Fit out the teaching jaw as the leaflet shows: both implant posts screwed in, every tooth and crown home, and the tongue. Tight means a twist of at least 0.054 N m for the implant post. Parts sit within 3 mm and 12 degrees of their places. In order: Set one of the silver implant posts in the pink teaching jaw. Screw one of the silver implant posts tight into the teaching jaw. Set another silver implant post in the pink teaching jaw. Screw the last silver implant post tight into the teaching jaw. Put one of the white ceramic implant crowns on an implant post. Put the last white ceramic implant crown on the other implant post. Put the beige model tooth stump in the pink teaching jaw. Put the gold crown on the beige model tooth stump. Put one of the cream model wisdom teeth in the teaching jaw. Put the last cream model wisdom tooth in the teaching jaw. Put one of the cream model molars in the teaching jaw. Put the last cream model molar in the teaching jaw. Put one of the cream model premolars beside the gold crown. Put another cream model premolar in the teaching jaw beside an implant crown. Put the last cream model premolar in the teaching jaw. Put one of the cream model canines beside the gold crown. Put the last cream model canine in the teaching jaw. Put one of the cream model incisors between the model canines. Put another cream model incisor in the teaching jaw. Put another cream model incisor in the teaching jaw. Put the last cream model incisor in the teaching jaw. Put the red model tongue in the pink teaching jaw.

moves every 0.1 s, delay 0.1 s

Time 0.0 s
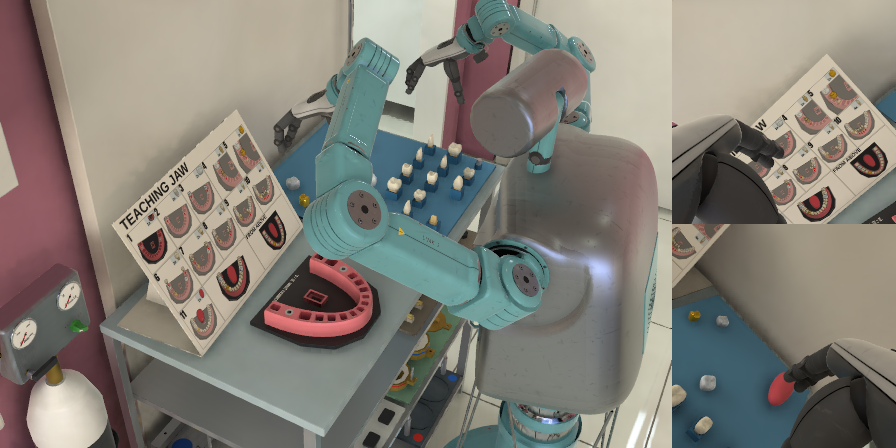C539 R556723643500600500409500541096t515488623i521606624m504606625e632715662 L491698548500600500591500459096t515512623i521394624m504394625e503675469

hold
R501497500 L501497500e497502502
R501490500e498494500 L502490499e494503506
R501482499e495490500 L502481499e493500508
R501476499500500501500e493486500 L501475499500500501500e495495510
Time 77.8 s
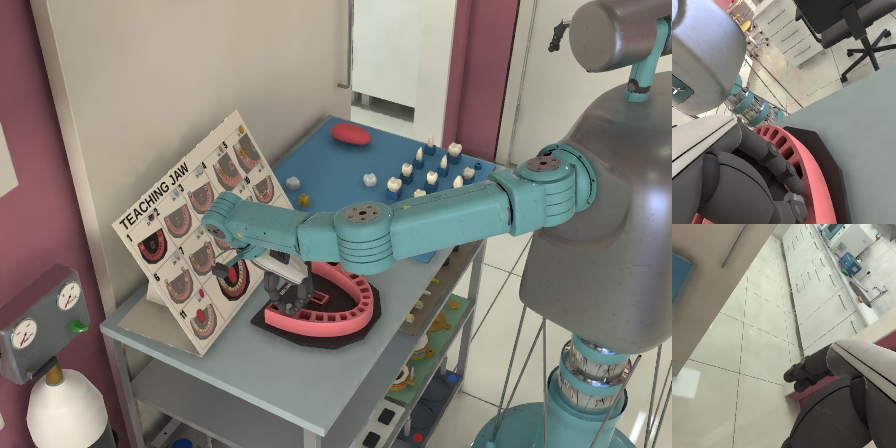C539 R636716672500600500450500586096t515488623i521606624m504606625e712702660 L479768522500600500400500506005t515463624i523445624m506442624e512703494

L502499502501486500500t500501500m501499500
L501499501500472500500t500501500i500498500m500498500
L501500501500459500500t499501499i500498500m500497500
L500500501500450500500
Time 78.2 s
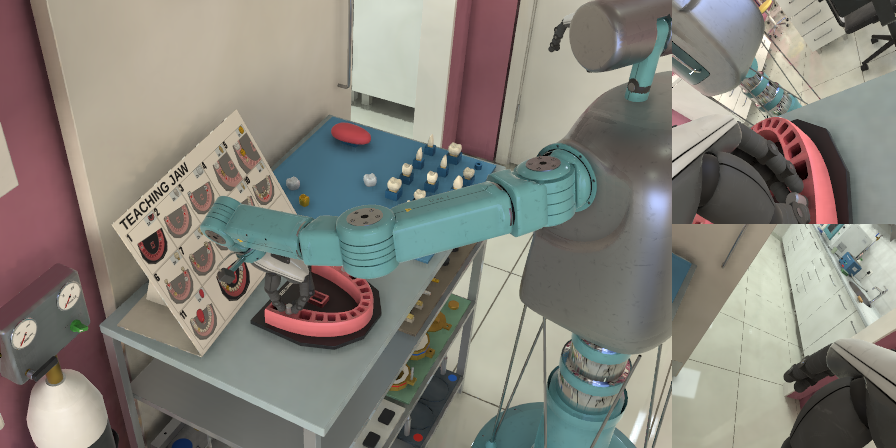C539 R636716672500600500450500586096t515488623i521606624m504606625e713702660 L479768522500600500401500485009t515466624i523443624m507441625e513703491

L500500500501447500500i500499500
L500499500501446500500
L500499500501445500500
L500499500501445500500
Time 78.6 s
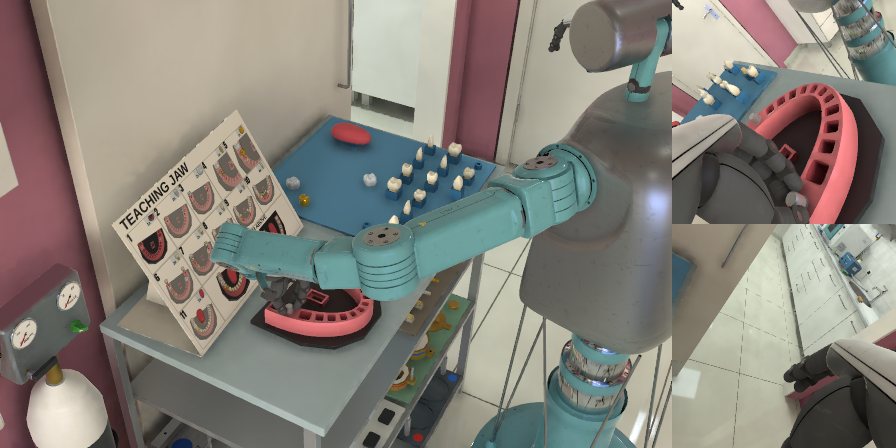C539 R636716672500600500450500586096t515488623i521606624m504606625e713702660 L479768523499600499437499422012t515467623i523441624m507439625e520700475

L500500499501446500500t501499500e530484464
L500500499501447500500
L500500500501453500500
L501499500501464500500
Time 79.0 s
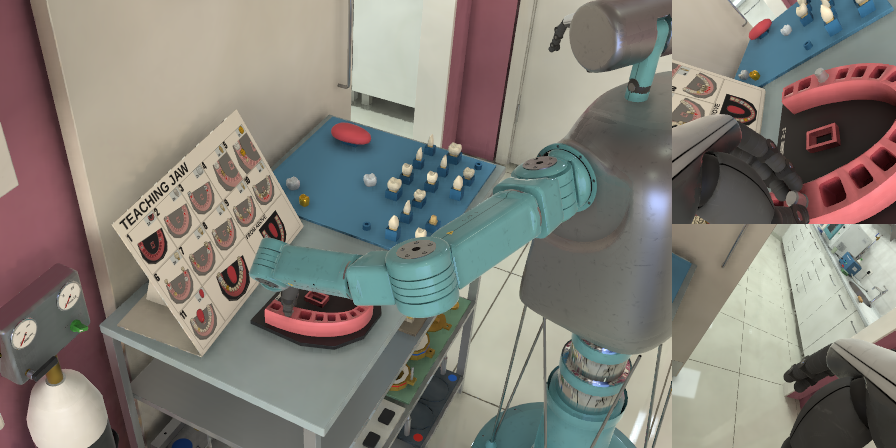C539 R636716672500600500450500586096t515488623i521606624m504606625e712702660 L479768522500600499511499401012t515467623i523441624m507439625e532693461

L500499501501471501500
L500500500500473501500
L500500500500474500500
L500500501501475499500
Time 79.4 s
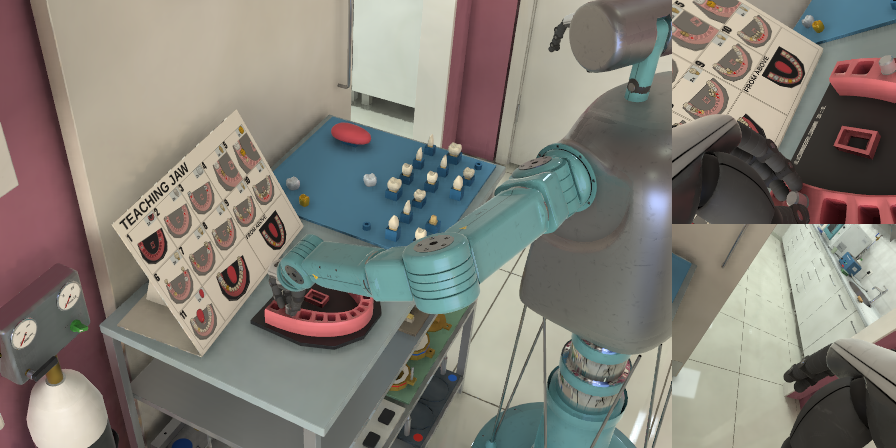C539 R636716672500600500450500586096t515488623i521606624m504606625e712702660 L479768522500600499555500417012t515467623i523441624m507439625e537687457

L500500501501475500500
L500500500500474500500
L500500500500472500500
L499500500500464500500t500501500
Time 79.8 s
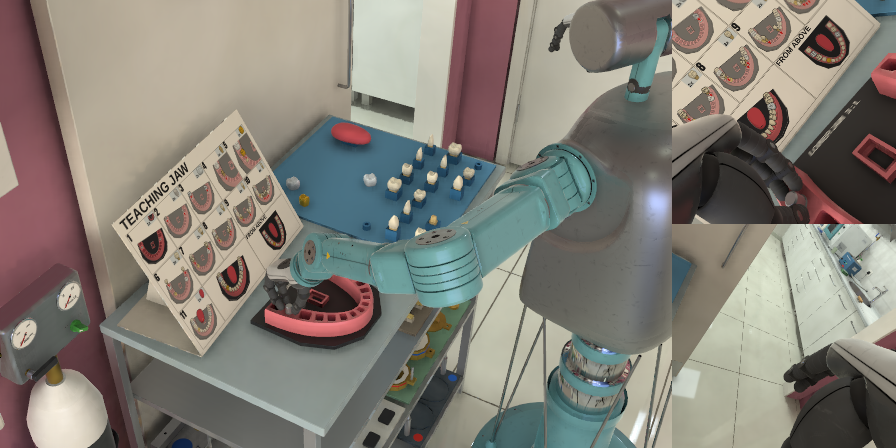C539 R636716672500600500450500586096t515488623i521606624m504606625e712702660 L479768522501600500581499442012t515467623i523441624m507439625e537685457

L499500500500455501500
L499499500500449501500i500499500
L499499500500446500500
L499500500500445500500t500500501i500498501
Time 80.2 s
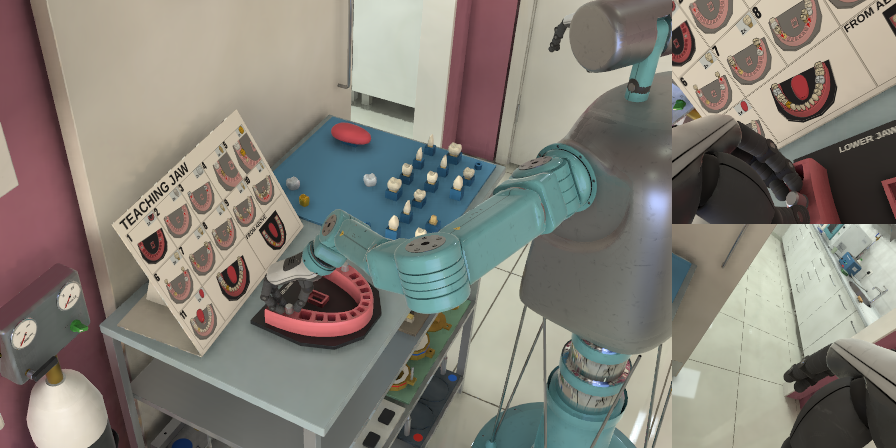C539 R636716672500600500450500586096t515488623i521606624m504606625e712702660 L479768522500600500600500499013t515468623i523441624m507439625e532691460

L500501500499446500500i500499501
L501501500499453499500
L501500500499462499500
L501500500499477499500
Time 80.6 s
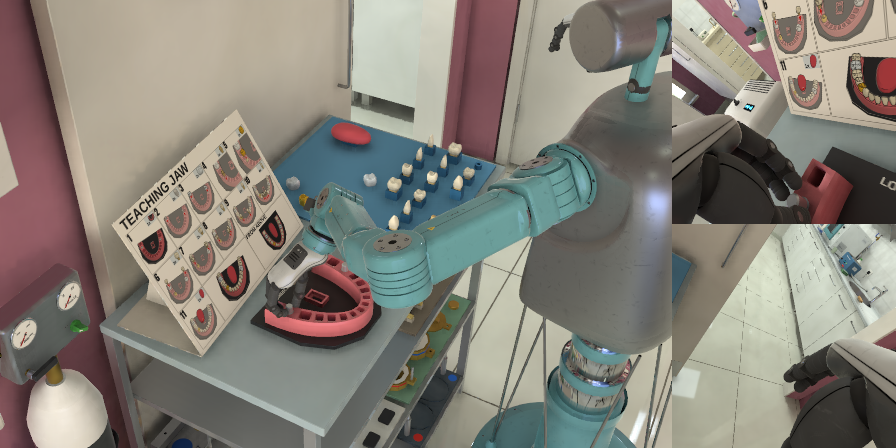C539 R636716672500600500450500587096t515488623i521606624m504606625e712702660 L479768522499600501574500567014t515469625i523439625m507439625e522700473

hold
hold
L500501500500501500500t500497500i500502500m499501501
L499501500500504500500t500495500i500504500m499504501
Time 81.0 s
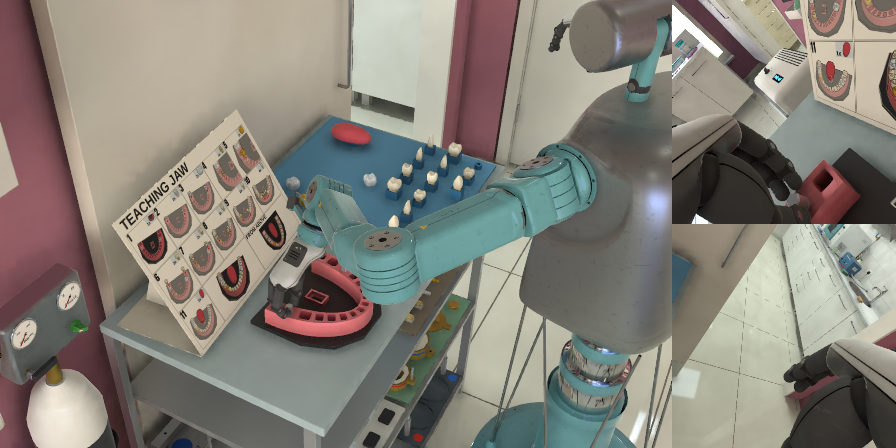C539 R636716672500600500450500586096t515488623i521606624m504606625e712702660 L479768522500600500559500581014t515468625i523439625m507439625e520702477

L500501500500507500500t500498500
L500500500500511500500t501492497i500502499m500502498
L500500499500523500500t502483494i499505498m500504497
L499501499500535500500t501488496i499502499m500502498
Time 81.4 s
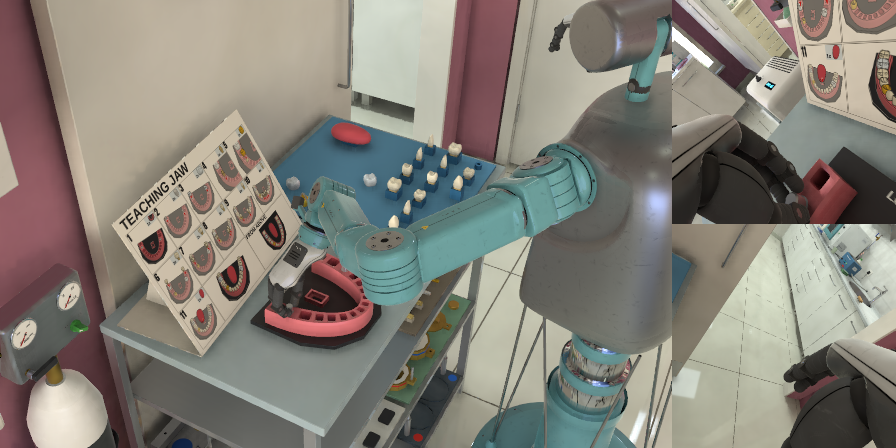C539 R636716672500600500450500586096t515488623i521606624m504606625e712702660 L479768523500600500566500575008t515466625i523443625m506442625e521701475

L499500499500545500500t501484495i499505498m500505498
L498500499500551500500t502477491i499508497m499508496
L498500499501553500500t502477490i499508496e529478470
L498499499501552500500t502476490i498509497m500509496
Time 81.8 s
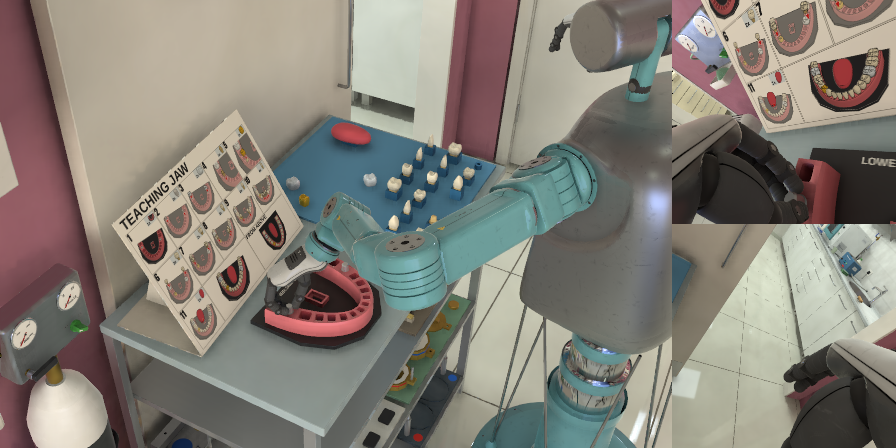C539 R636716672500600500450500586096t515488623i521606624m504606625e712702660 L479768523501600500597500523005t516464624i523444624m506443624e528694465

L498500499501547501500t501478491i498508497
L498500499501542501500
L498500500500538500500t500480492i499507497m499508497
L498500500500532500500t500482493i499506498m499507497
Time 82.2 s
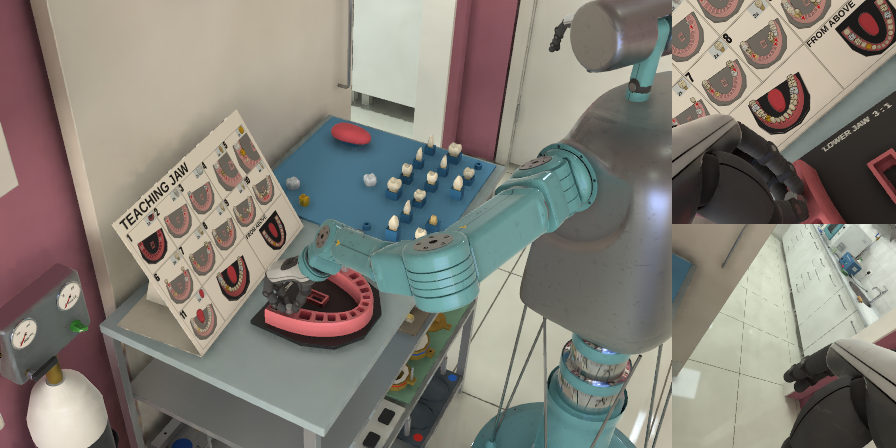C539 R636716672500600500450500586096t515488623i521606624m504606625e713702660 L479768523501600500590499456004t516463624i523445624m506443624e536687457

L498500500501526501500t500483494i499505498
L498500500501524501500m500506497
L497500500500523500500t499484494
L497500500500526500500t499485495m500505498e498516499
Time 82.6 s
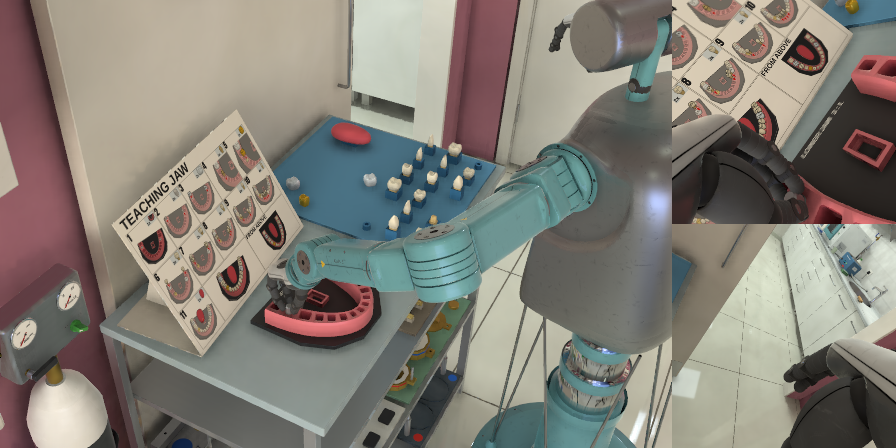C539 R636716672500600500450500586096t515488623i521606624m504606625e713702660 L479768522500600500565500424004t516463624i524445624m506443624e536684458

L497500501501531500500t499486495i499505498
L498500501501535500500
L498500501501540501500
L498499502501547501500
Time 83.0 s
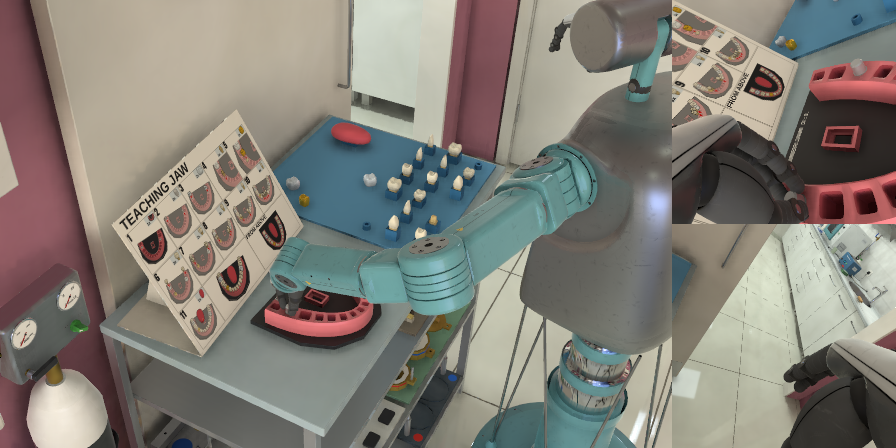C539 R636716672500600500450500586096t515488623i521606624m504606625e712702660 L479768522501600499528499404005t516463624i524444624m506443624e534690459

L498499502501552500500
L499500502500553500500
L499500502500554500500
L499499502500554500500e472513544
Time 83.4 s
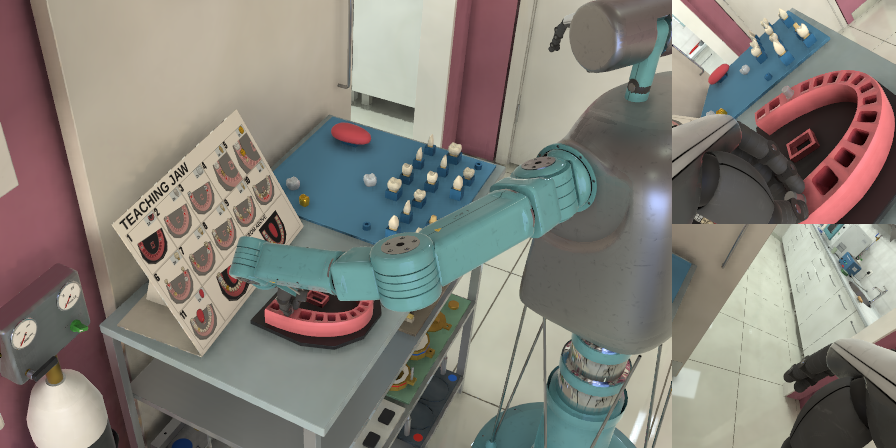C539 R636716672500600500450500586096t515488623i521606624m504606625e712702660 L479768522500600500458500409005t516463624i524444624m506443624e524698470

L500500502500554500500
L500499502500554500500
L501499502500549500500
L501499502499541500500
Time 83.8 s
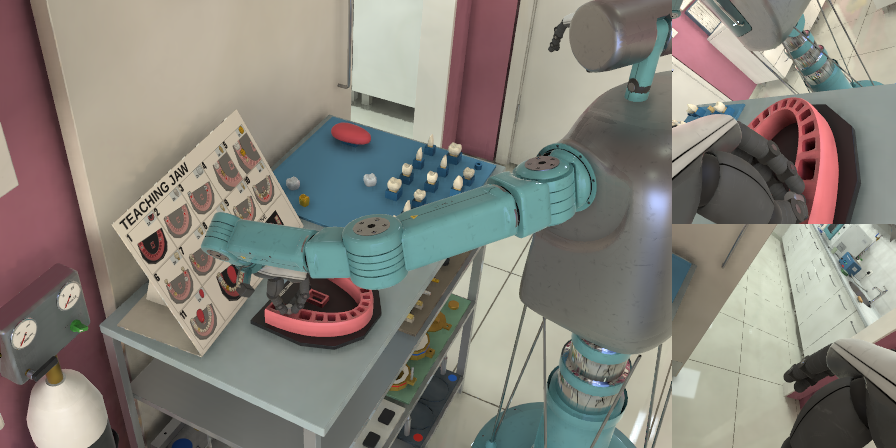C539 R636716672500600500450500586096t515488623i521606624m504606625e712702660 L479768522499600501406500465004t516463624i524445624m506442625e515703487

L501499502499528500500
hold
L501499502500504499500
Lt498486495
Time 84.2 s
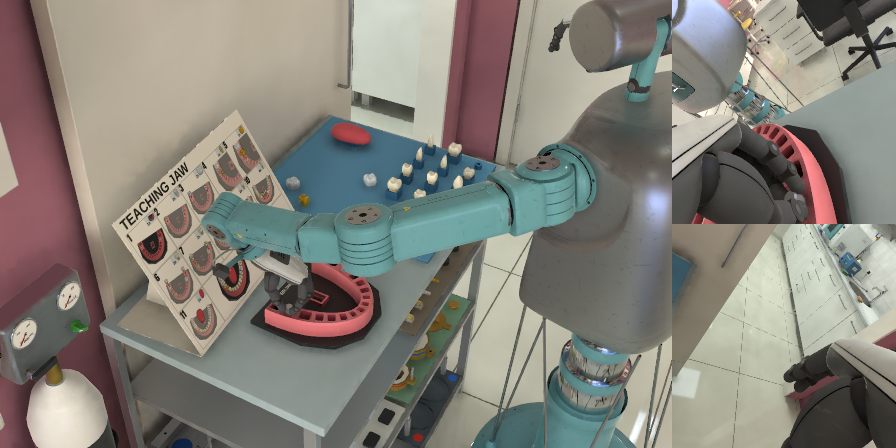C539 R636716672500600500450500586096t515488623i521606624m504606625e712702660 L479768522500600500400500505004t516463624i524445624m506443624e513704494

hold
Li498504499
L502499501500499500500t499494498i499502499m500502499
L502499501500496500500t501500500i501500500m500499500
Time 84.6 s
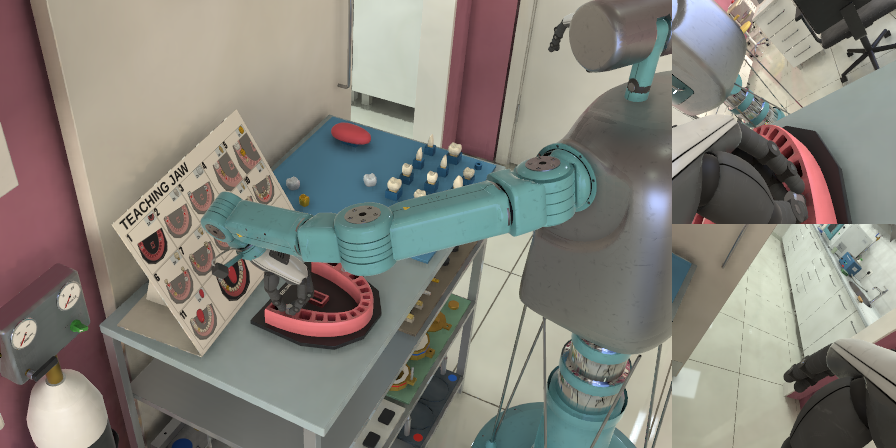C539 R636716672500600500450500586096t515488623i521606624m504606625e712702660 L479768522500600500400500506005t515463624i524445624m506443625e512704495

L502499501500486500500t500501500i501499500
L501500501501471500500t500501500i500498500m500498500
L501500501501459500500t500501500i500497500m500497500e509494475
L500500501500451500500m500498500
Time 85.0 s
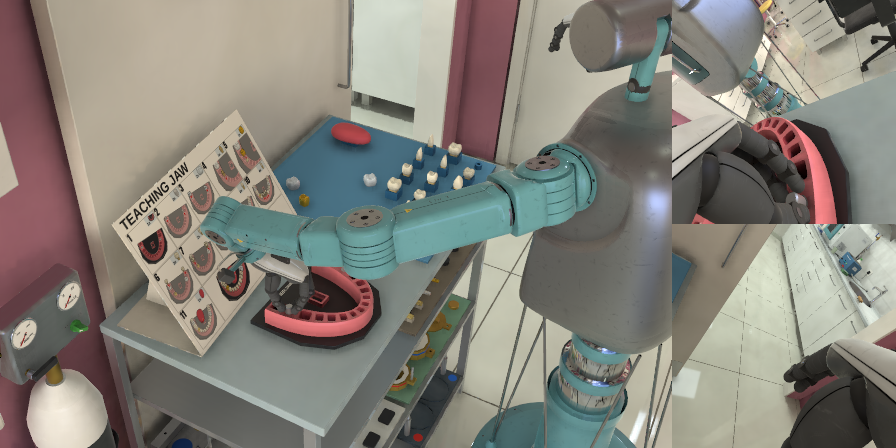C539 R636716672500600500450500586096t515488623i521606624m504606625e713702660 L479768522500600500401500485009t515467624i524443624m506441625e514704491

L500499501500447500500t501500499
L500499500501445500500
L500499500501445500500
L500499500501445500500
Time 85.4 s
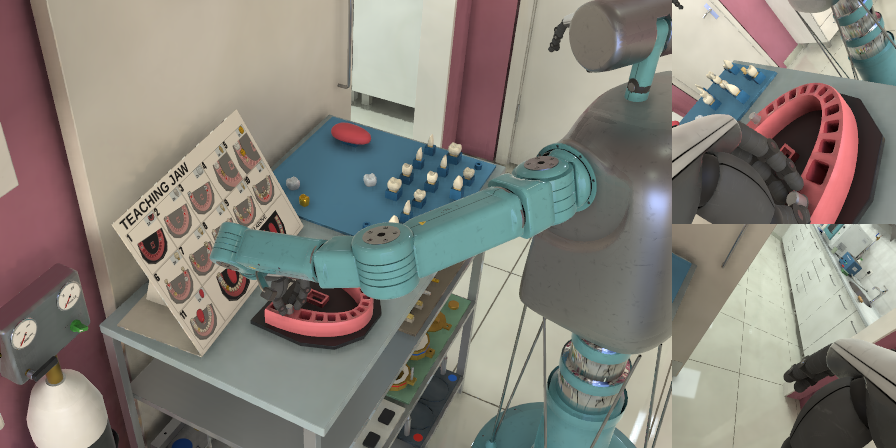C539 R636716672500600500450500586096t515488623i521606624m504606625e713702660 L479768523499600499438499422012t515467624i524441624m506439625e520700475

L500499500501446500500
L500500499501447500500
L500500500501454500500e523486479
L500499501501464501500t500501500i500499500
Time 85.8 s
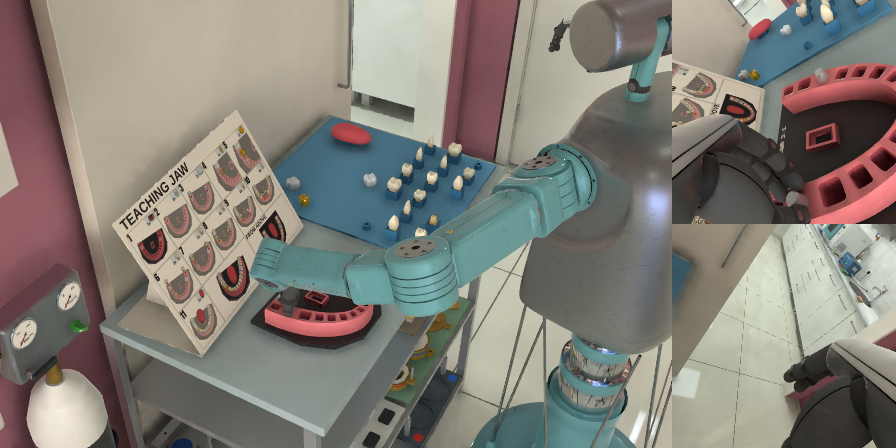C539 R636716672500600500450500586096t515488623i521606624m504606625e712702660 L479768522500600499511499401012t516467624i524441624m506439625e532693461

L500499501501471501500m500499500
L500500500500473500500
L500500500500474500500t500500501i500499501
L501500501501474500500t500500501i499498501
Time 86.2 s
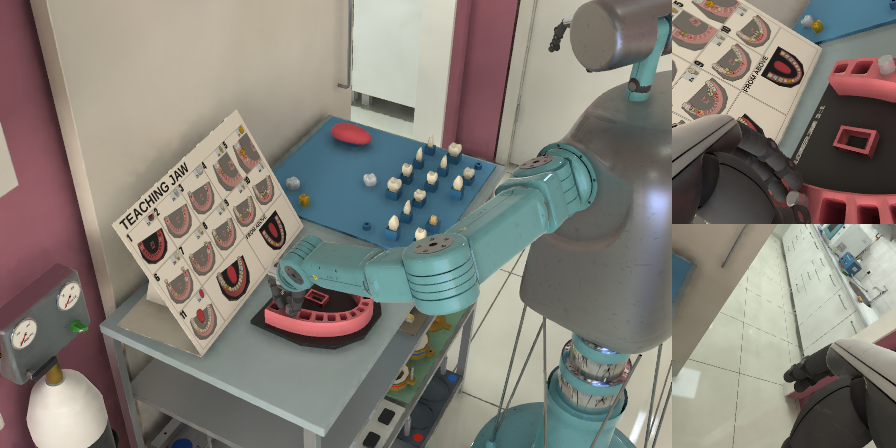C539 R636716672500600500450500586096t515488623i521606624m504606625e713702660 L479768522500600499555499416013t516468624i524440624m506439625e536688457

L501500501501474500500m501499501
L499499500500474500500
L499500500500472500500i500499500
L499500500500464500500t500501500
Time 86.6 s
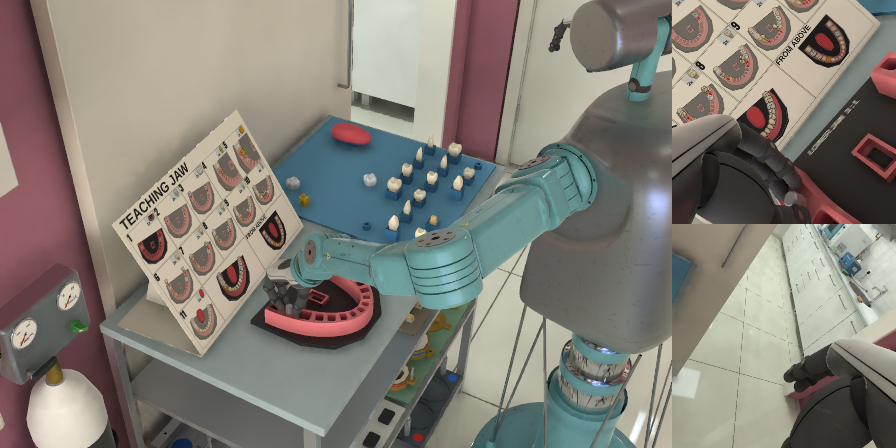C539 R636716672500600500450500586096t515488623i521606624m504606625e713702660 L479768522501600500582499442015t516468625i524439625m506438625e537686457

L499500500500455501500
L499499500500449501500
L499500500500447500500
L500500500500446500500
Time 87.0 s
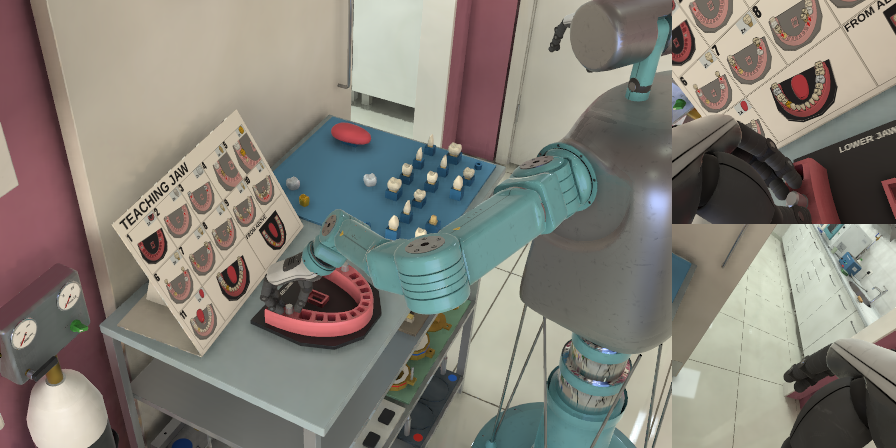C539 R636716672500600500450500586096t515488623i521606624m504606625e713702660 L479768522500600500600500499016t515469625i524438625m507438626e532691460

L500500500499446500500
L501500500499452500500
L501501500499462499500
L501501500499477499500
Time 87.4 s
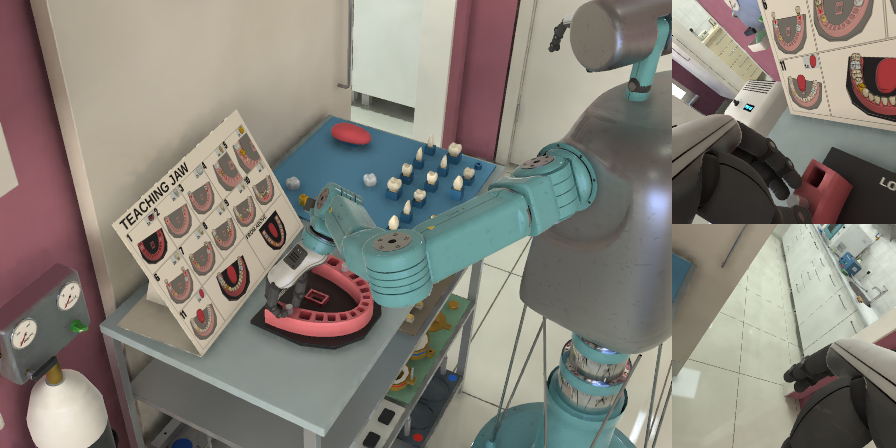C539 R636716672500600500450500586096t515488623i521606624m504606625e713702660 L479768522499600501574500567016t515469625i524438625m507438626e522699473

hold
hold
L500500500500502500500t500497500i500502500m500503500
L500500500500504500500t500494500i500504500m500506500
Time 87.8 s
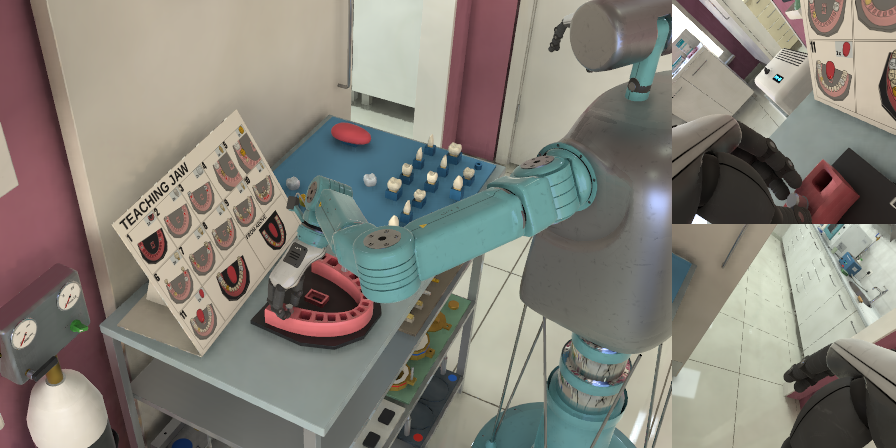C539 R636716672500600500450500586096t515488623i521606624m504606625e713702660 L479768522500600500559500581016t515469625i524438625m507438626e519702477

L500501500500507499500i500505500
L500501500500511499500t500496499i500501500m500501499
L500500499500523500500t501490496i499502498m499503497
L499500499500535501500t501487495i499503498m499504497
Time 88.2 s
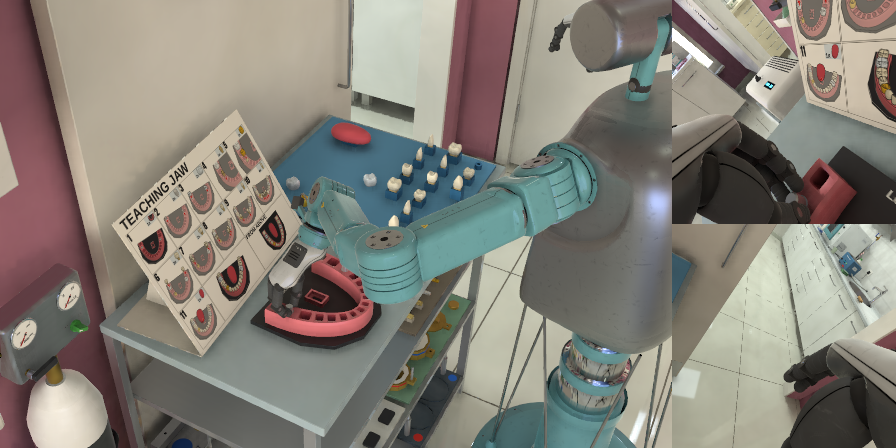C539 R636716672500600500450500586096t515488623i521606624m504606625e713702660 L479768523500600500567500575009t516466625i524442625m507442626e520701476

L499500499500545500500t501486495i499504498m499505497
L499500499500550500500t501479492i499507498m500508497
L498499499501553500500t501473488i498511496m500511495
L498499499501553500500t501472487e526480477
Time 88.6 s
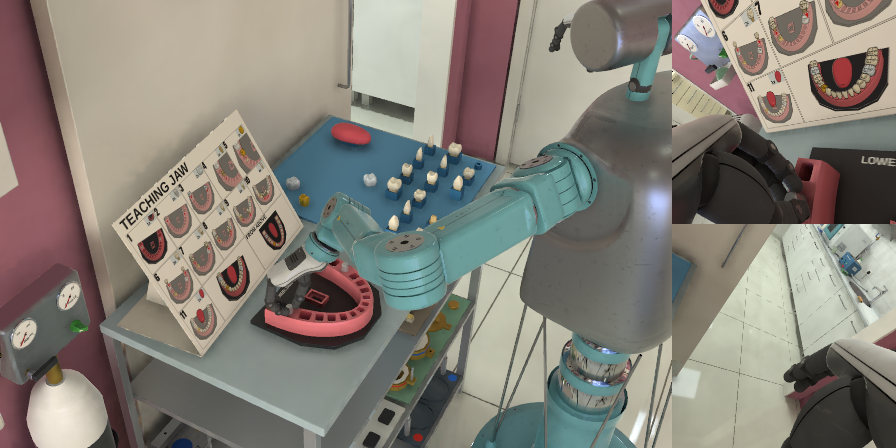C539 R636716672500600500450500586096t515488623i521606624m504606625e713702660 L479768523500600499597500524005t517464624i523443624m506443624e528694465

L499500500501548500500m499512494
L499500500501542501500t500474489m499511495
L499500500501537500500t499477490i499508497m499510495
L498500500501531500500t499479491m500509496
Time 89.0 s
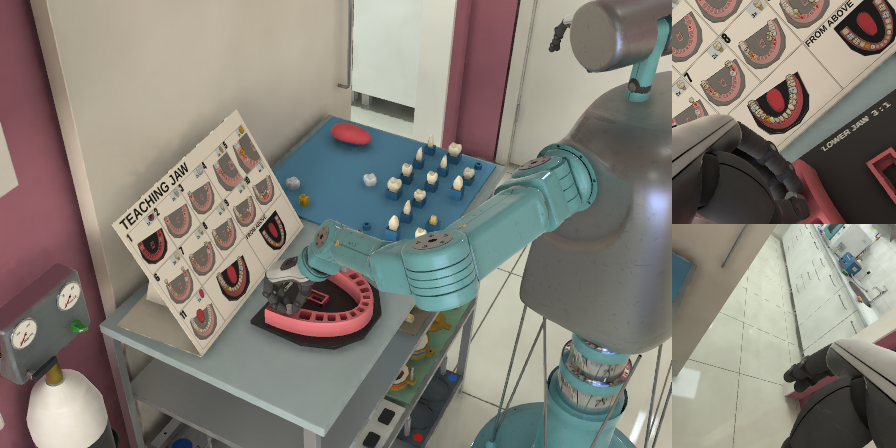C539 R636716672500600500450500586096t515488623i521606624m504606625e713702660 L479768523501600500590499456004t517463624i523444624m506443624e536686458

L498500500500526500500t498481492i499507497m500508496
L498500500500523501500t498483493i499506498m500508497
L498500501501522501500t497484494i499505498m499507497
L498500500501525500500e499517498
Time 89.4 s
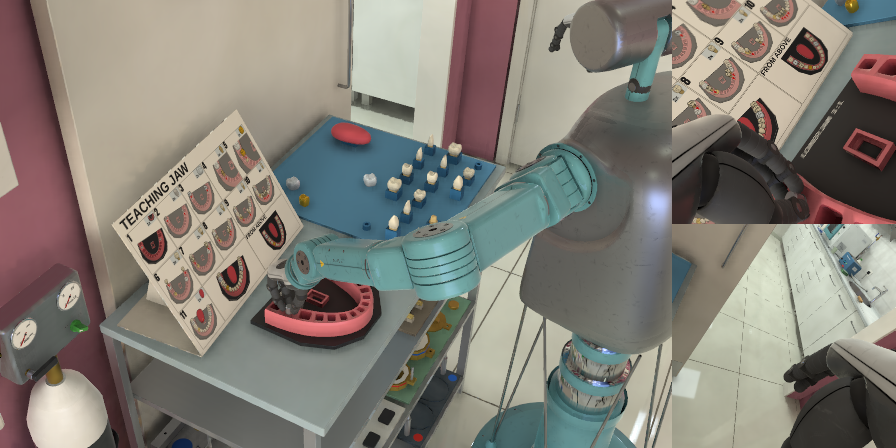C539 R636716672500600500450500586096t515488623i521606624m504606625e713702660 L479768522500600499565499424005t517463624i523444624m506443624e536683458

L498500501500531500500m500507497
L498500501500534500500
L498499502501539500500
L499499502501546500500
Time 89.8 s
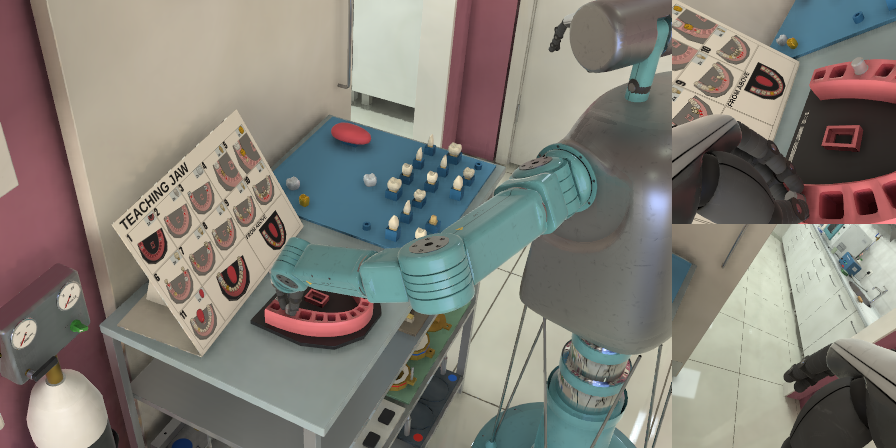C539 R636716672500600500450500586096t515488623i521606624m504606625e712702660 L479768522500600499529499404005t517463624i524444624m506443624e534690459

L499500502501552500500
L499500502500554500500
L500499502500554500500
L500499502500553500500e473513542
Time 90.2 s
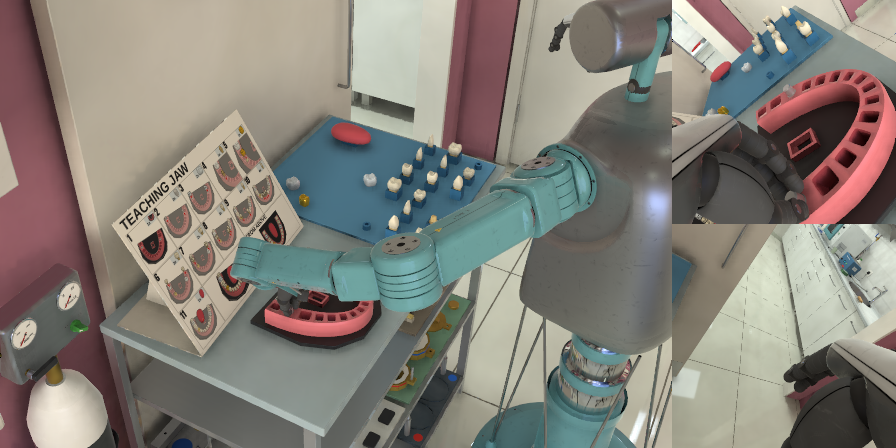C539 R636716672500600500450500586096t515488623i521606624m504606625e712702660 L479768522500600500459500409005t517463624i524444624m507443625e524698470

L500500502500553500500
L500499502499554500500
L501499501499550500500t494484494i499506498
L501499501499543500500
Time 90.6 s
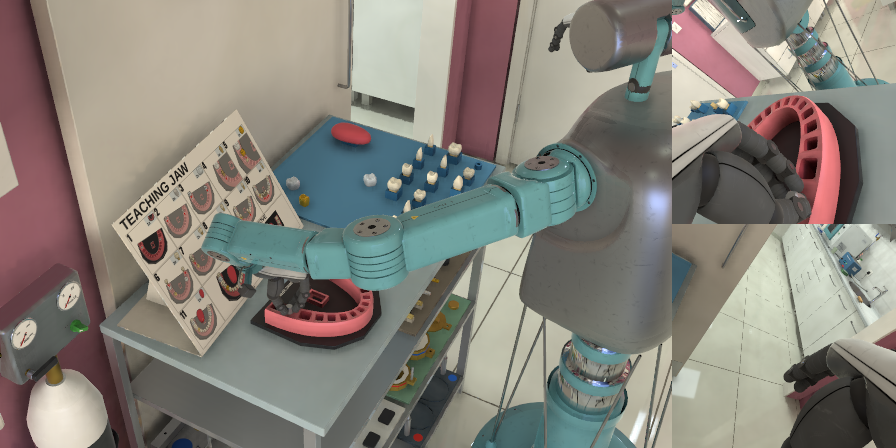C539 R636716672500600500450500586096t515488623i521606624m504606625e712702660 L479768522499600500407500462004t519463624i524443624m506444624e515703487

L501499500500530500500t491484494i498507498m500504498
L501499500500515499500t490486494
Lt488487494
Lt488488495m500502499
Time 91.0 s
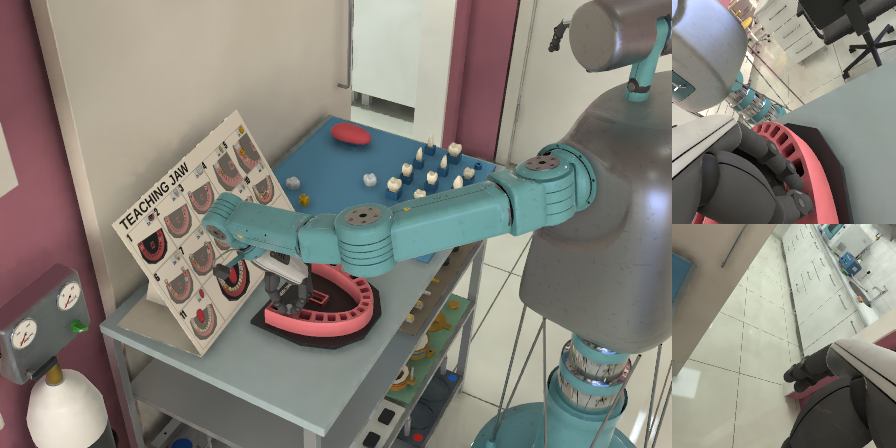C539 R636716672500600500450500586096t515488623i521606624m504606625e712702660 L479768523500600501400500505003t522462624i523442625m506446624e513704494

Lt488489495m500501499
L502499500499499500500t494494498i500504499m500501500
L502499500499497500500t501500500i500499500m501500500
L502499499500488500500t500501500m500499500e502495493
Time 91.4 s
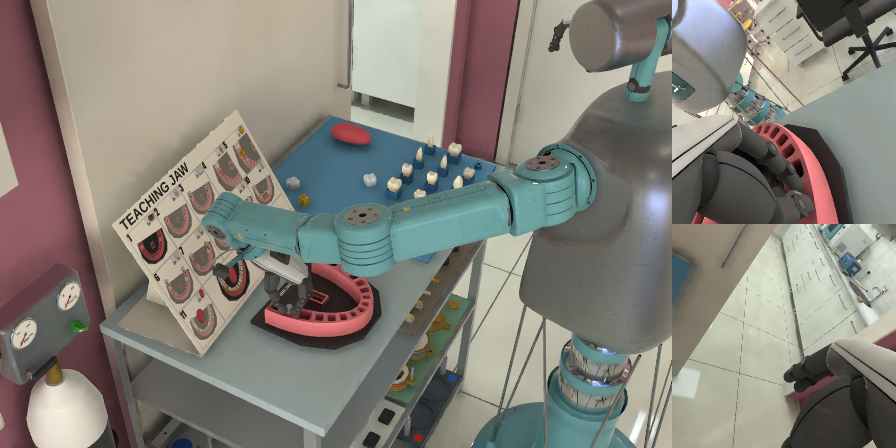C539 R636716672500600500450500586096t515488623i521606624m504606625e713702660 L479768523500600500400500504003t522462624i523442625m505446624e513704494

L501499499500473500500t499501500i500498500m500497500
L501499499500461500500t499501500i500497500m500496500
L500500500500454500500t499501499i500496500m500496500
L500499501501450500500t500501499i500499500
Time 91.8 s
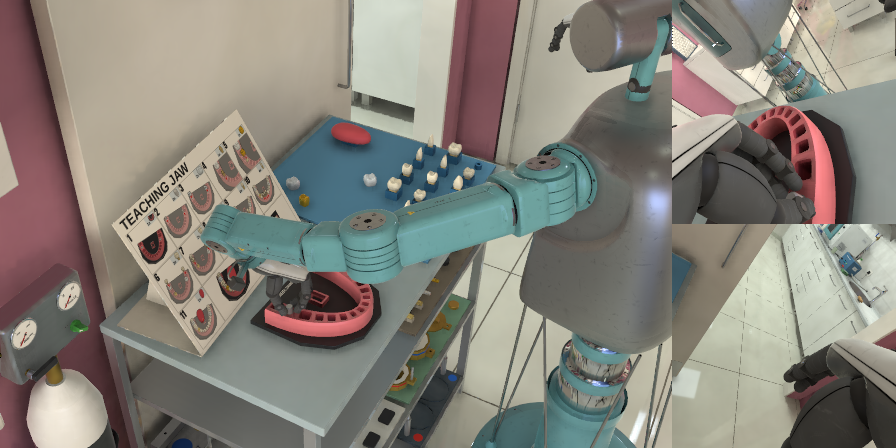C539 R636716672500600500450500586096t515488623i521606624m504606625e713702660 L479768522499600500407499464009t522465624i523440625m506443624e514703489

L500499501501449499500
L500499500501449499500
L500499500501449500500
L500499500501449500500t498501500i500499500m500498500
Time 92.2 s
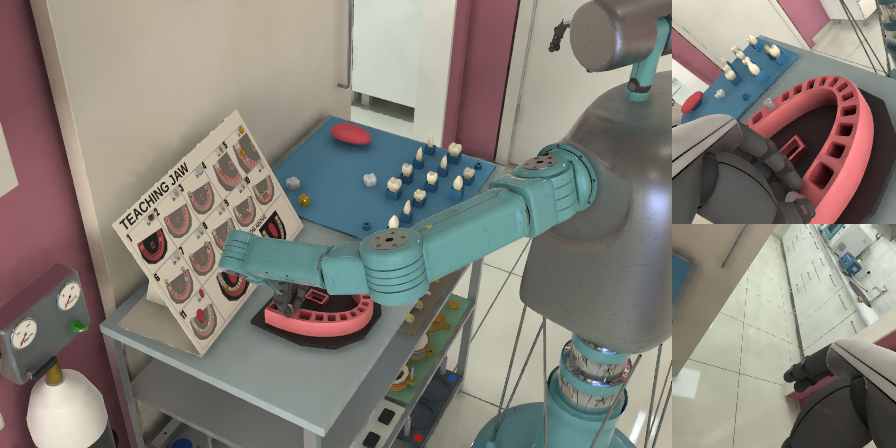C539 R636716672500600500450500586096t515488623i521606624m504606625e713702660 L479769522500600499454499411011t522466623i523439625m505441624e522699473

L500499500501449500500t496502501m501497501e529485468
L500499500501452500500t495503501i500498500
L500499501501458500500t496502501m501498501
L500499501501471500500
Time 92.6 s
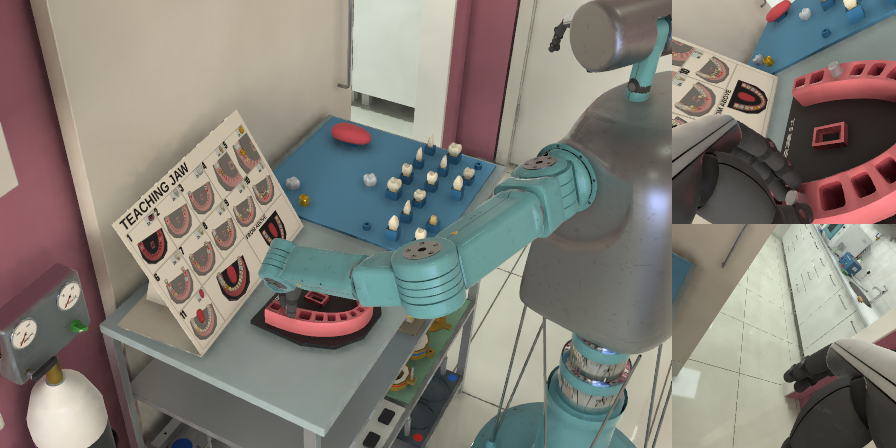C539 R636716672500600500450500586096t515488623i521606624m504606625e713702660 L479768522500600499523499403015t518468624i523438625m506438625e533693460

L500499501502486500500t498501500
L500499501501496500500
hold
hold
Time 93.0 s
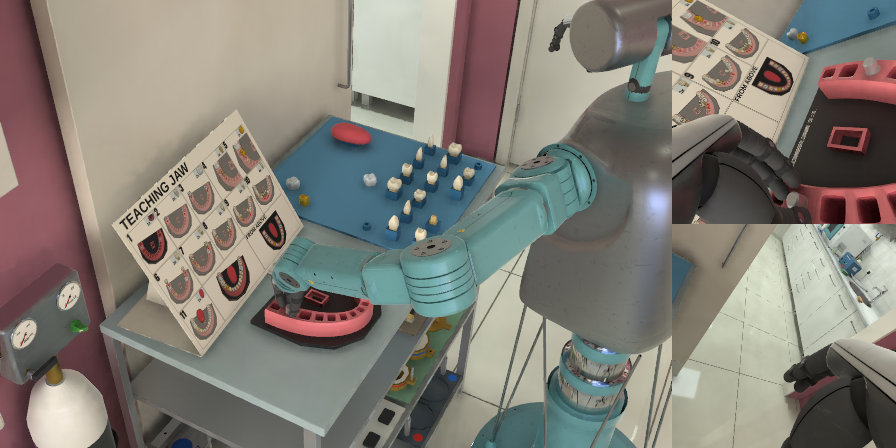C539 R636716672500600500450500586096t515488623i521606624m504606625e713702660 L479768523500600500541500409017t515469624i523437625m507437625e536690458

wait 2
L500500500500502500500t500498500i501501500m500503500
L499500500500504500500t500496500i501503500m500505500
L499500500500506500500t500496500m500505500
L500500500500509500500t500496500i500503500m500504500
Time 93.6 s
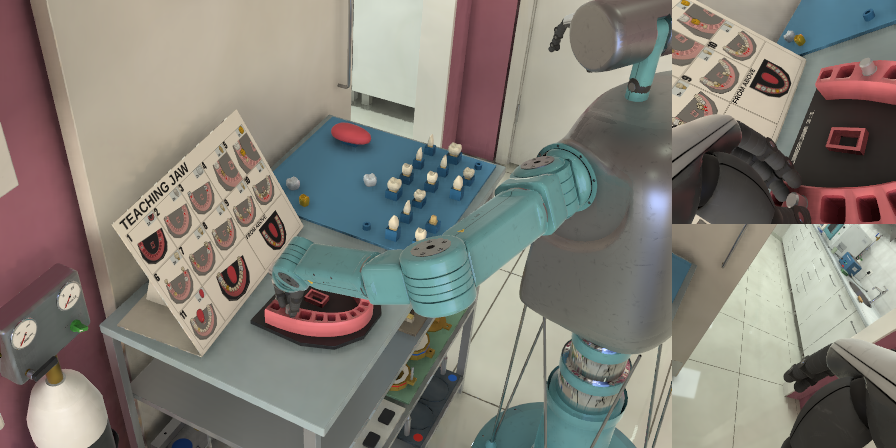C539 R636716672500600500450500586096t515488623i521606624m504606625e713702660 L479768523500600500538500408014t515468624i524438625m507440625e535690458

L500500500500520500500t500501500i500504501
L500501501500532500500
L500501501500538500500t500493498i499501499m500504498
L500500500500539500500t502479492i498507496m499509495
